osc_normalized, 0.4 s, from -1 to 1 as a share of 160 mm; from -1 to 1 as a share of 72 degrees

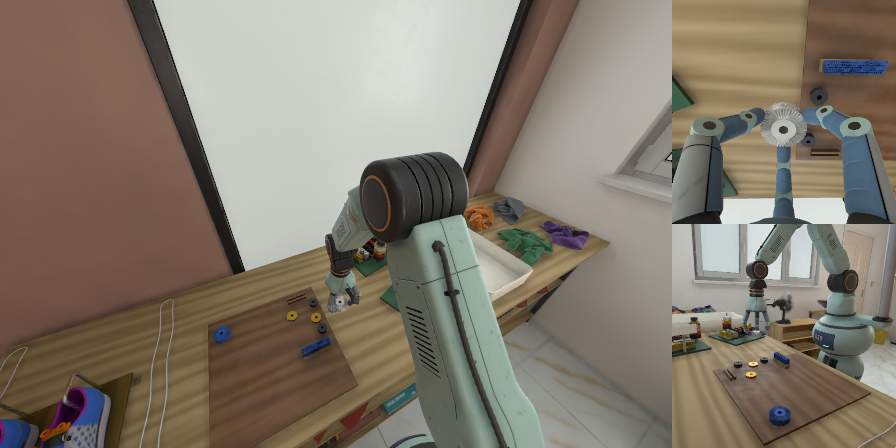R 459 -42 128, -1 1 -100, 49 87 0, 47, tips 0 -32 146, 27 15 146, -27 15 146. Base. Camera 48 172 780, 73 -36 -58, -44 -90 0

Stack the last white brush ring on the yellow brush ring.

[-0.148, -0.559, 0.132, 0.000, 0.000, 0.000, 0.54, 0.000, 0.000, 0.000, 0.000, 0.000, 0.000, 0.000, 0.000, 0.000, 0.000, 0.000, 0.000]
